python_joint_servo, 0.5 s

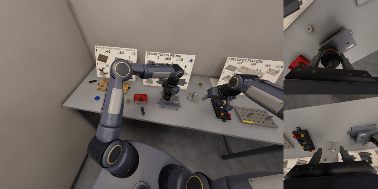R joints 9 19 16 95 -29 52 7, 527 -239 191, 33 6 -94, -16 99 0, 59. L joints -5 54 37 74 -48 77 -159, 530 9 110, 0 0 -100, -49 -87 0, 62. Torso joints 517. Base. Camera 45 27 666, 59 23 -77, 37 -93 0
right.servo_j([0.164, 0.324, 0.273, 1.657, -0.499, 0.905, 0.121])
right.gripper.move(0.059)
left.servo_j([-0.093, 0.949, 0.639, 1.287, -0.830, 1.348, -2.771])
left.gripper.move(0.062)
torso.move(0.517)
base.move(0.000, 0.000, 0.000)

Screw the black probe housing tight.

left.servo_j([-0.175, 0.912, 0.487, 1.285, -0.722, 1.296, -2.051])
